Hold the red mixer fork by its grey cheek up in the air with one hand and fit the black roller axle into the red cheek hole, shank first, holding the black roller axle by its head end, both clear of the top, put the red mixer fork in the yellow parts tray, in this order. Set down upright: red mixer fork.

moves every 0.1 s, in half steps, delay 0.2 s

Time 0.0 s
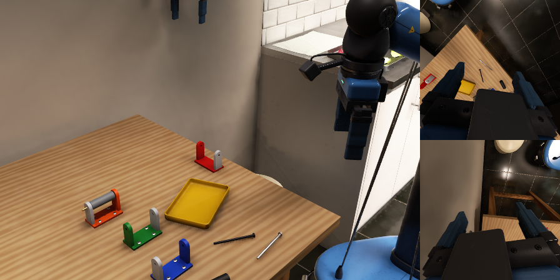C530 R482595620497600499588502453094e555558590 L562601419499600500492500400094e632567450

hold
R500504500 L500504500
R500516500e500518500 L500516500e500518500
R502532501e500536500 L502532501e500536500
R500546500e500544500 L500546500e502544501
R498552499e503544499 L498552499e502544501
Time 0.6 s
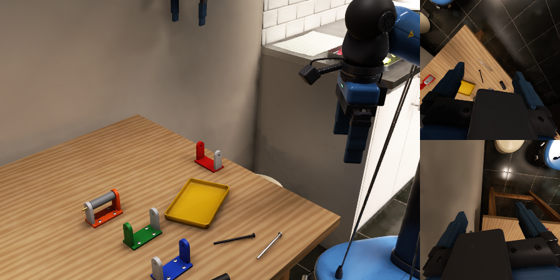C530 R483599621497600499588502453094e555562590 L563605419499600500492500400094e632571450

R500550500e503544499 L500550500e502544501
R502542501e500542500 L502542501e502542501
R502536501e500540500 L502536501e500540500
R502536501e500540500 L502536501e500540500
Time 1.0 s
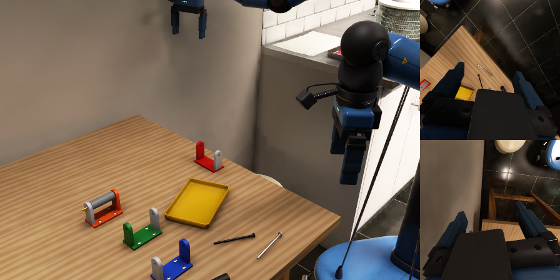C530 R482610621497600499588502453094e555571590 L562616419500600500492500400094e633580450

R500534500e500540500 L500534500e498538499
R500524500e497536501 L500526500e496534499
R500510500
hold
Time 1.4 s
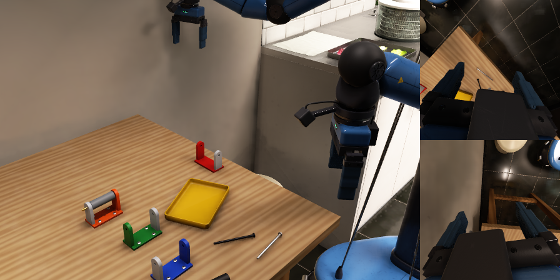C530 R482617621497600499588502453094e555580590 L562623419499600500492500400094e632589450

hold
hold
hold
R498502488500498500500 L497502501500504500500
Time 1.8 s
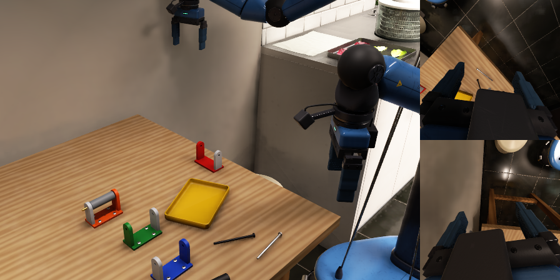C530 R482617621497600499588502453094e555580590 L563623419499600500492500400094e632589450

R493506474502494501497 L496504500499508502497
R490510451503488499500 L493506501499516504500
R487514430503484497500 L488510502496526505494
R485516412505478498500 L484516502495534507500
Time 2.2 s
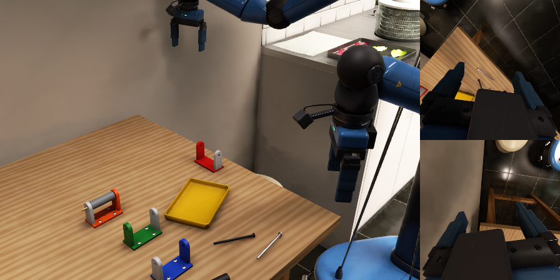C530 R481619615497600500591502458094e554582586 L562624419498600499485499401091e632589450

R485518402504476500493 L481518505494542509495
R489520397504476500500 L478520506493552508500
R494520396506474500497 L474522507490560509494
R498520396505474498500 L470524510487566510500
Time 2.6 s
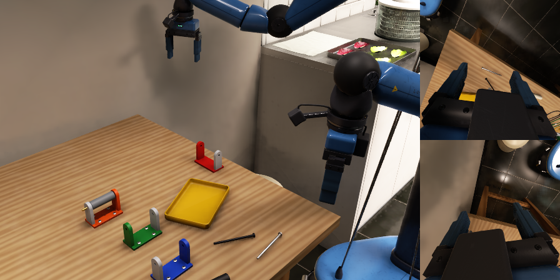C530 R478623594498600504597503474085e554586575 L557628420492600496454493411083e633591452

R502518397505476498496 L470526512485570511494
R506518397506474500500 L470526512483570510500
R511518397506474500497 L470524510481570510494
R517518397504474500500 L470522512478572511500
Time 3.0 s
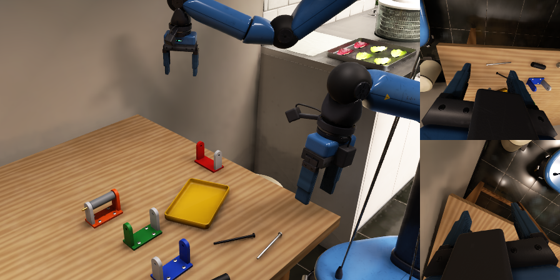C530 R478627571497600508600503494078e556591562 L550634422482598492417480447071e634593455

R521518399504474500497 L471522514477570510494
R525518400506474500500 L473520515476570507500
R529518400506474500496 L473520513474570507494
R533516401504474500500 L475520514474568507500
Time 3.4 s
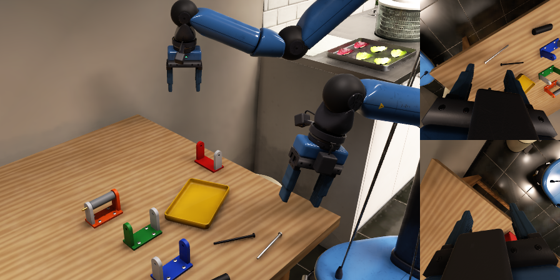C530 R482631548495599512599503515072e561595551 L544639425470595489405470502059e636596458

R538516403504472500497 L474518516471566508494
R542514405506472502500 L474516518467566506500
R548516407506472502496 L476516518467566506495
R553516411506472500500 L479514515467562506500
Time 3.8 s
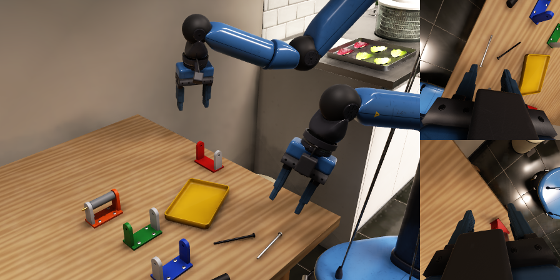C530 R491635526492598515594502535065e568600541 L538643428459590487421472555047e638598460

R556514413506472500497 L481512516468556505497
R559514416506472502500 L483510515471548503500
R560514419506472502497 L487508512474540505500
R559512429506474502500 L490506509479532504500
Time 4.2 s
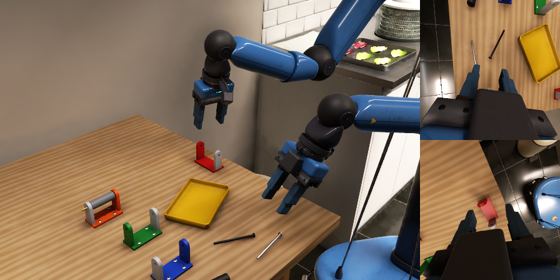C530 R503638506487597518584501555058e578604533 L533646432450585485454488588039e639600462

R553510442504478501500 L491502507484524502497
R540508460502484501500 L493502506489516500500
R522504477500492500500 L496502505493510501500
R511502489500496500500
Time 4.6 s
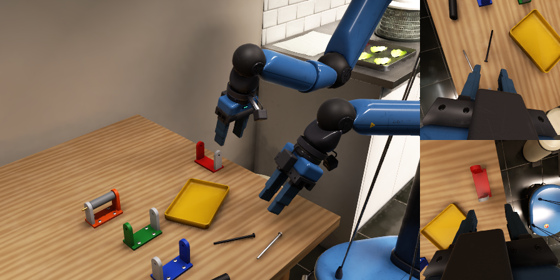C530 R514641493482597519573500568055e585607529 L531647433445582485472499596036e640601463

hold
hold
hold
R495504502500500500497 L497506497
R487512506500500500494 L490516492499500502494
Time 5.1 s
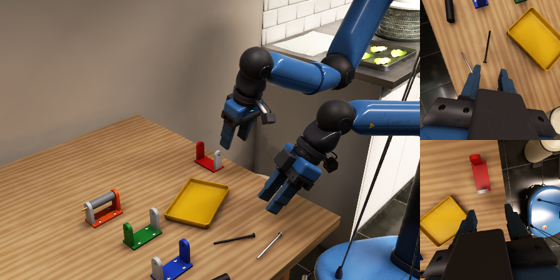C530 R515641492482597519572500569055e586607529 L531648434444582485474500597036e641601463

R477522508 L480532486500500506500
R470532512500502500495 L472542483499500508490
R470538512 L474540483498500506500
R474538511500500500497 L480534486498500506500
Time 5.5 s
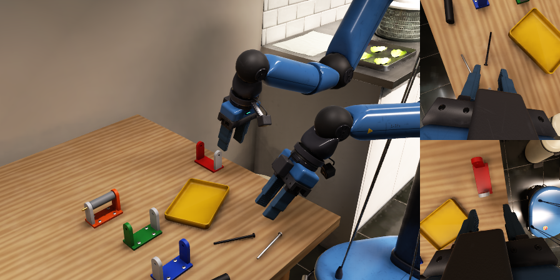C530 R512645493482597519572500569045e584606529 L528653431442580485474500597026e637598462

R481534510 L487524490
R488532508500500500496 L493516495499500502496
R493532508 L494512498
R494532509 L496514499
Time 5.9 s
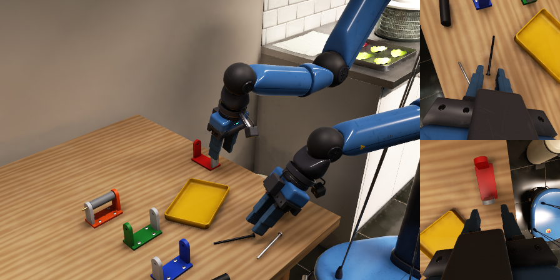C530 R506653495482597519572500569038e582605530 L523660429440578484474500597022e633594460

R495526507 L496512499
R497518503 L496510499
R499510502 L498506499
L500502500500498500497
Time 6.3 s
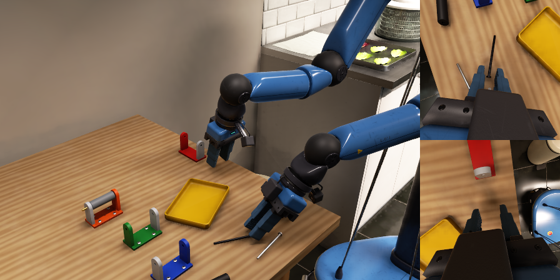C530 R505660497483597519573499569038e582605530 L522663428439578484474500597022e630591459

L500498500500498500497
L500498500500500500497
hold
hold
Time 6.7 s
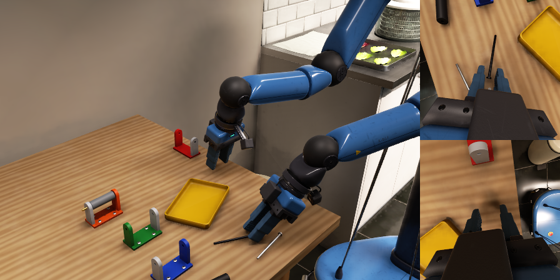C530 R505661497482597519573500569038e582605530 L522663428440578483473500596022e630590459

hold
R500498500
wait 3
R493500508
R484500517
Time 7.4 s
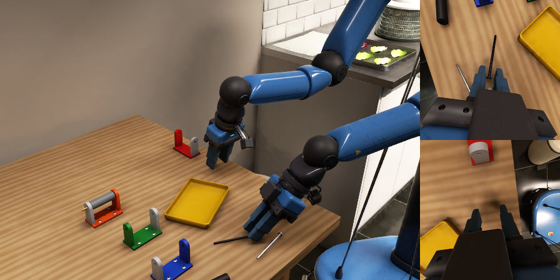C530 R505660497482597519573500569038e582605530 L522663428440578483473500596019e630590459

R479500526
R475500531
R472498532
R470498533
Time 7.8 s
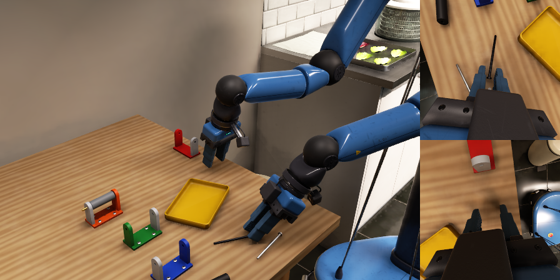C530 R501661501482597519573500569038e579605532 L522663428440578483473500596019e630590459

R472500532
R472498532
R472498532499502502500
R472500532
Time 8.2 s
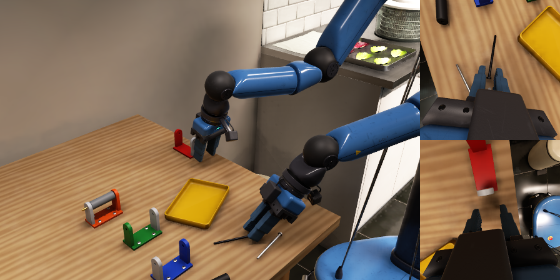C530 R495661508483597519573500569038e576603534 L522663428440578483473500596019e630590459

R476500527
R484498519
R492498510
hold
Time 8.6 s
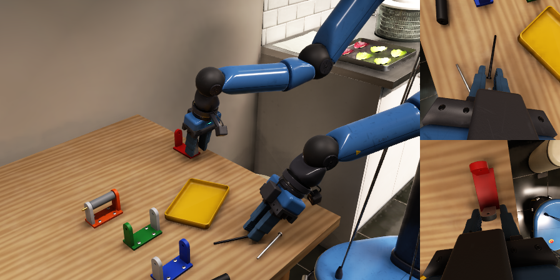C530 R489661515482597519573500568038e573602536 L522663428440578483473500596019e630590459

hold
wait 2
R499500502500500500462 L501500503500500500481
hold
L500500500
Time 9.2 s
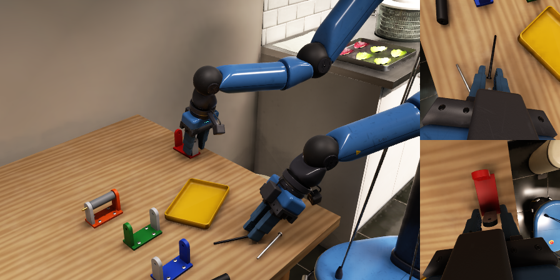C530 R488661515482597519573500568038e572602536 L522663428440578483473500596019e630590459

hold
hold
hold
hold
